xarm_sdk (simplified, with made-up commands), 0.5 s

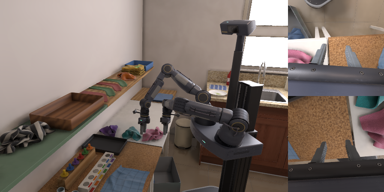R 505 -271 871, 10 14 -98, -63 -76 -17, 45. L 341 -221 872, 12 23 -97, 54 80 26, 45. Base. Camera 875 1129 1670, -24 -91 -33, -97 25 1
right.set_servo_cartesian([505.2, -270.8, 871.1, -170.0, 0.9, -39.4])
right.set_gripper_position(346)
left.set_servo_cartesian([341.0, -221.4, 872.0, 164.9, -2.0, 146.2])
left.set_gripper_position(347)
base.move(0.0, 0.0, 0.0)

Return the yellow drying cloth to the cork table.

right.set_servo_cartesian([504.9, -271.2, 871.1, -170.0, 0.9, -39.4])
left.set_servo_cartesian([340.8, -221.7, 872.0, 164.9, -2.0, 146.2])
base.move(-105.9, -111.2, -2.2)
